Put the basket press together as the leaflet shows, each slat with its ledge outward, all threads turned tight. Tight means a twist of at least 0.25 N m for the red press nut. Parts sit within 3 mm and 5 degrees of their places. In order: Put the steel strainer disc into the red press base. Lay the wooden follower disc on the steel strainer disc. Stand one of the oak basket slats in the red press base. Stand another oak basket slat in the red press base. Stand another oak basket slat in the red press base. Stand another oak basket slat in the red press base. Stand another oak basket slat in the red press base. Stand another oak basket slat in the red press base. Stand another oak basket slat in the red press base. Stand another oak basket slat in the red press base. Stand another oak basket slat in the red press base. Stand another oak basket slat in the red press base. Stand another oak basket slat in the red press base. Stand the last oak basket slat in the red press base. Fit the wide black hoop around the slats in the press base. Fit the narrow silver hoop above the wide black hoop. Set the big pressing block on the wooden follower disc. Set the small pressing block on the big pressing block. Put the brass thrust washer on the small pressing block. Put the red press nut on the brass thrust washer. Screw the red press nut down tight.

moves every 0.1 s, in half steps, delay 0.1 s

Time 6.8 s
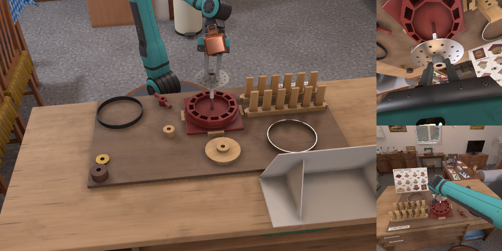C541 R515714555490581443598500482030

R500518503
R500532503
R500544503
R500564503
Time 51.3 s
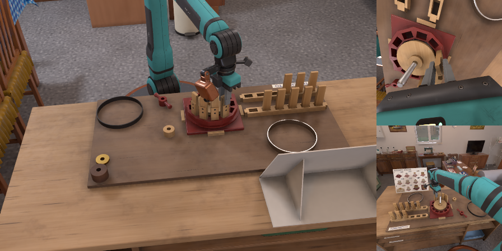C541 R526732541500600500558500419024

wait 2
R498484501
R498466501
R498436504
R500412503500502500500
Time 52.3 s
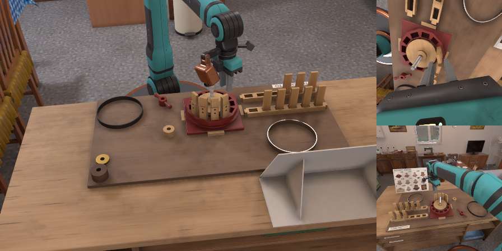C541 R528714541500600500556500417029

R585482537500532500500
R601518540502538499500
R605546542502540499500
R605560542502540499500
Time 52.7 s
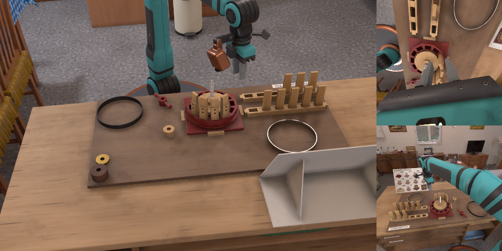C541 R541708546500600499542500409030

R599566541500538500500
R592568539500534500500
R577566533500528497500
R558558525500522497500
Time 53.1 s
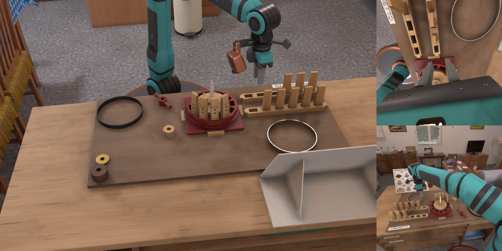C541 R558719552499600500520500402030

R535544518500514497500
R519530511500508500500
hold
hold
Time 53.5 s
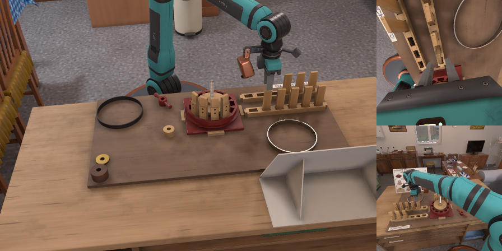C541 R566728555500600500510500400030

hold
hold
R498522501
R500544503
R500554503
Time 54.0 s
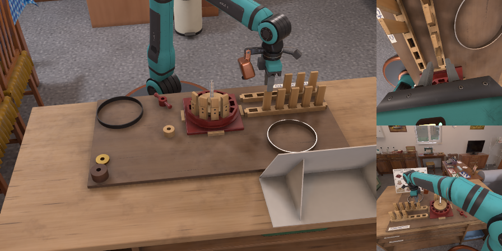C541 R567730556500600500509500400030

R498546501
R498528501
R498514501499500498470
hold
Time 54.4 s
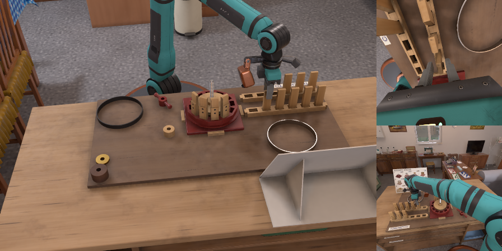C541 R567738556499600500509500400030

hold
hold
R498496501
R498482501
R498464501
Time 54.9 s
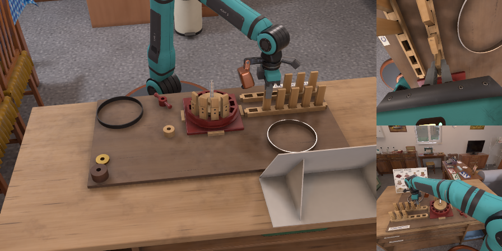C541 R567739556500600500509500400011

R497432502
R491406502500496500500
R481384502500490500500
R467378501500480500500
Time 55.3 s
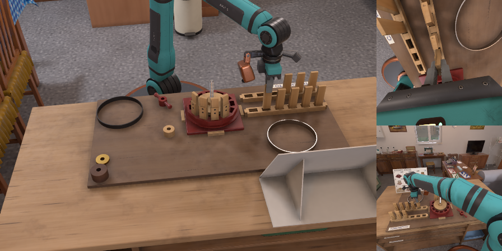C541 R567730556500600499510499400011

R443384499500464500500
R420396499500450500500
R398414500500436500500
R383428498500428500500
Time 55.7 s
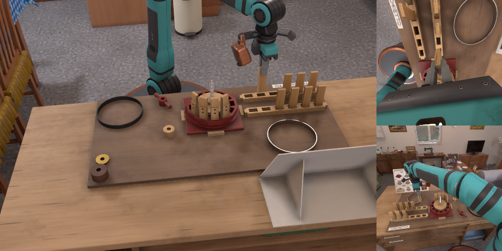C541 R559711555500600500528500404011

R374442498501420502500
R368450498500418503500
R366454499498416501500
R365454497498416501500
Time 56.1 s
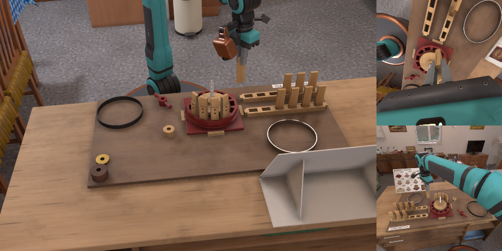C541 R539700555500600500567500426011

R365458497498414501500
R367464496498414501500
R372486497498418501500
R383514498500426503500
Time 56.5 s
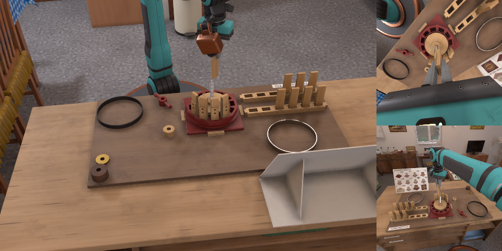C541 R516693554501600500594499467011

R408554499500442503500
R433588500501458502500
R460612501500476500500
R480620501500488500500
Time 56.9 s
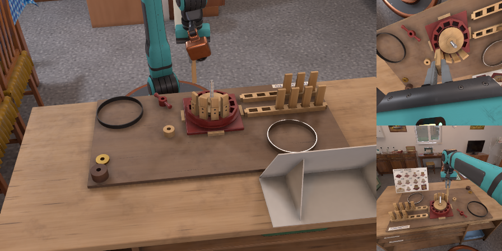C541 R499700554500600500600500504011

R491610502
R497594502
R498566501
R500542503
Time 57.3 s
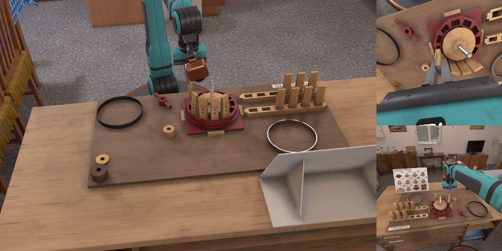C541 R497719554500600501600500509011

R500520503
hold
hold
hold
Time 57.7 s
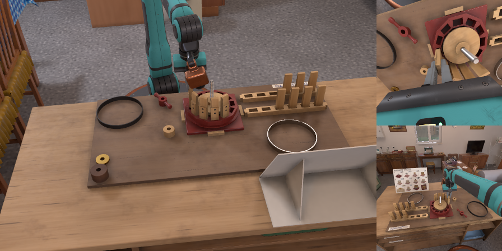C541 R497725554500600500600500509011

R498508501
R498516501498500501500
R498526501
R500528503
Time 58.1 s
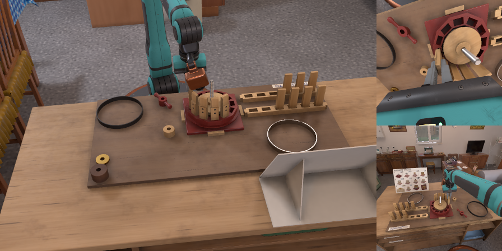C541 R497727554500600500600500509011

R500528503
R500526503
R498518501
hold
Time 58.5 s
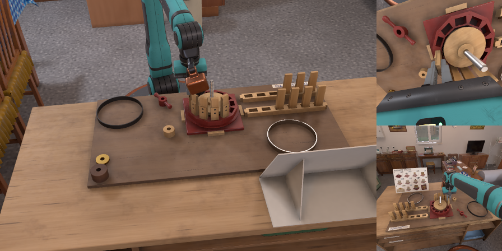C541 R497732554500600500600500509011

hold
R500502500500500500513
hold
hold
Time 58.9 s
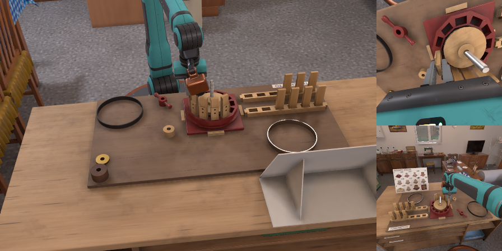C541 R497732554500600500600500509024

R500498503
R500494503
R500482503
R498464501
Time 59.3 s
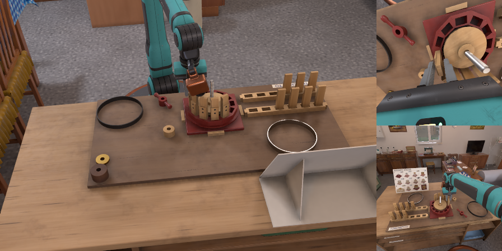C541 R497732554500600500600500509024

R500434503
R501408502500498500500
R511388507500494500500
R523382510500488500506
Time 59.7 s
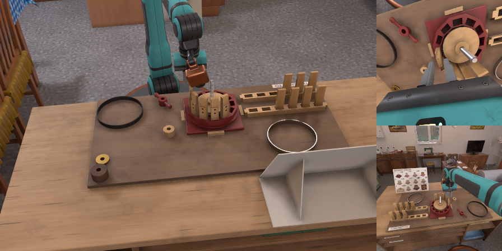C541 R497721554500600500600500510024

R549398517500476500500
R576422524500464500500
R602458531500452500500
R617488537500444500500
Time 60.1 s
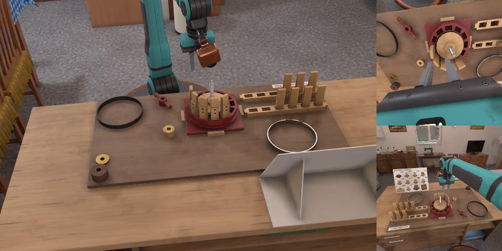C541 R506705557500600499597501524030

R625514538502438499500
R628528539502436499500
R629534540502436499500
R629534540502438499500
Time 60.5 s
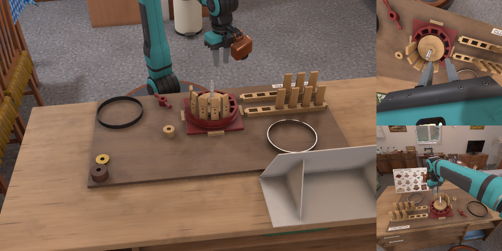C541 R527707562499600499582501557030

R629534543502438499500
R629536540502438499500
R629536540500438497500
R629536540500436497500
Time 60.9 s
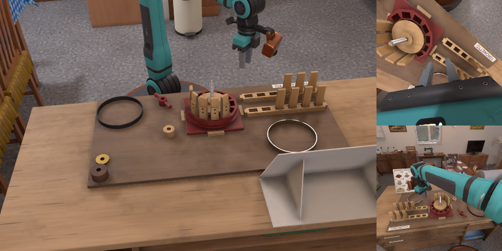C541 R546712568499600500560501580030

R629534540500436497500
R628536542502438499500
R624538540502440499500
R617542537502444499500
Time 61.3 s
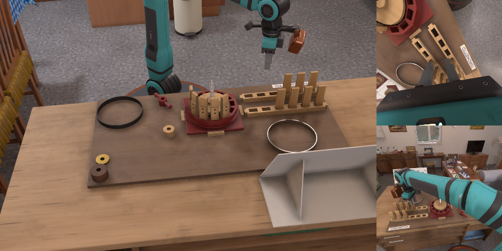C541 R571719575499600499523501597030

R599544531502452499500
R577544526502462499500
R551536519500474497500
R527526512500484497500
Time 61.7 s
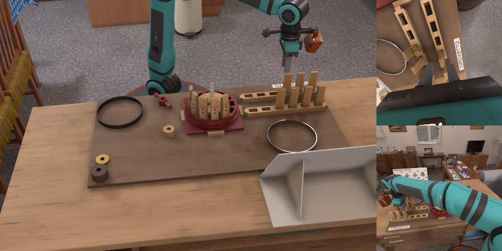C541 R587726580499600500496500600030

R512514506
hold
R501500502500500500500
hold
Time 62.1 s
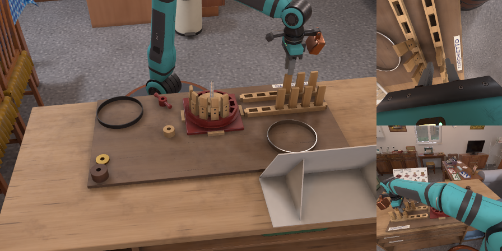C541 R590729580500600500491500600030

hold
R498522501
R498544501500498500500
R498554501
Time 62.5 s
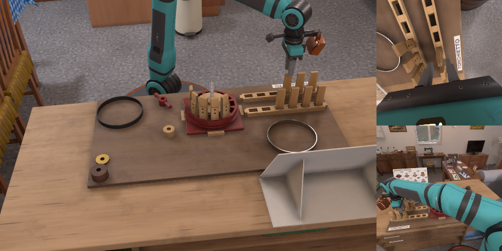C541 R590731580500600500491500600030

R498546501
R498528501
R498516501500500500470
hold
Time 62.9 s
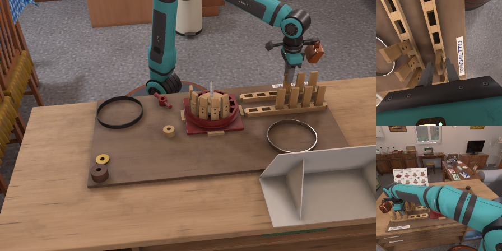C541 R590739580500600500490500600030

hold
hold
R498494501
R498482501
R497464502
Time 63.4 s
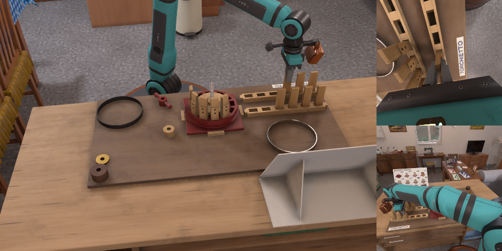C541 R590739580500600500490500600011

R497432502499502498500
R493406501500506500500
R485388494500516500500
R470388485500530500500
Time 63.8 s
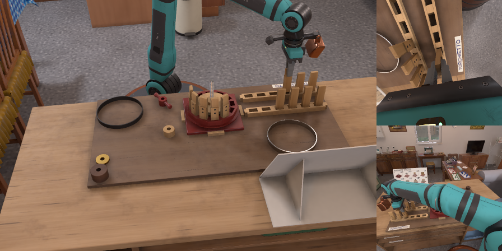C541 R590730580500600500491500600011

R452406475500548500500
R434432465500564500500
R424464459500578500500
R417488456498584501500
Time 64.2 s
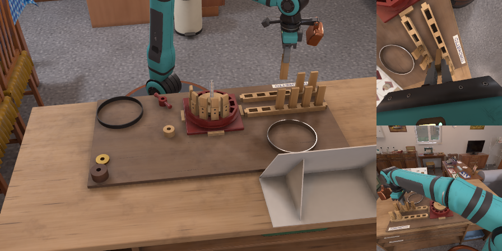C541 R584715577500600500510500599011

R415504455498588501500
R414508456498588501500
R414512453498588501500
R414512453498588501500
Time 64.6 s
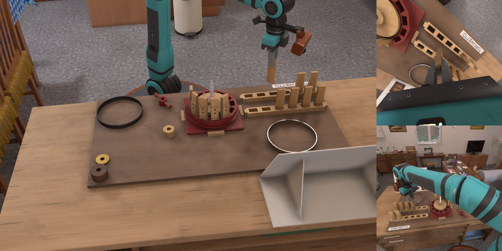C541 R569713569500600500562499579011

R414514453498588501500
R414514453498588501500
R414514453498588501500
R414514453498588501500
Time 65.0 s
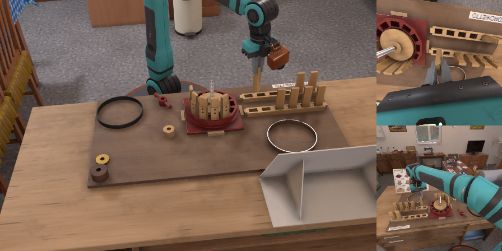C541 R555716560500600500593500537011

R415516455498586501500
R420520457500582500500
R430526464500572500500
R442530469498558501500
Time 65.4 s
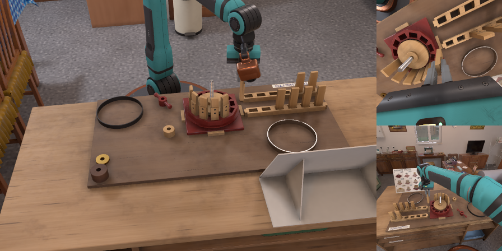C541 R541719552500600500599500487011

R461528480498540501500
R476524489498522501500
R488514497500510500500
hold
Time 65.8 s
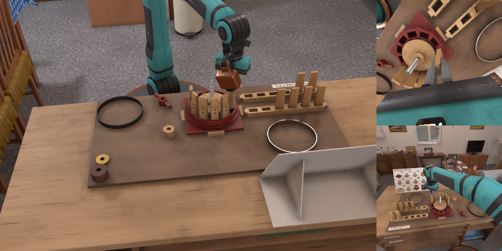C541 R533724548500600500592500460011

hold
hold
R498506501
R498514501
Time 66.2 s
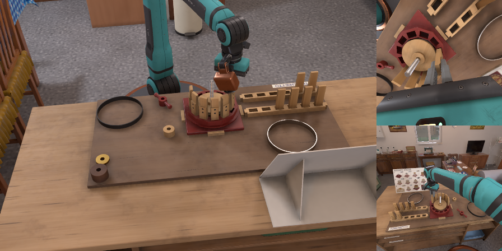C541 R532725548500600500591500458011

R498524501
R498528501
R498528501
R498524501
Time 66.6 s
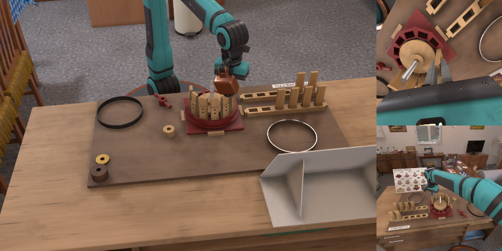C541 R532729548500600500591500458011

R498516501
hold
hold
R498500501500500500513
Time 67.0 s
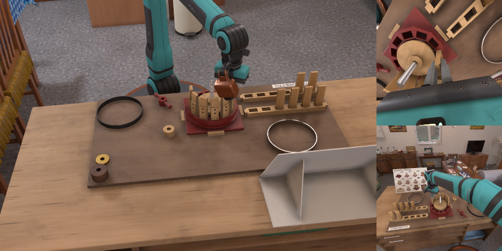C541 R532732548500600500591500458011

hold
hold
hold
R497494502
R497482502
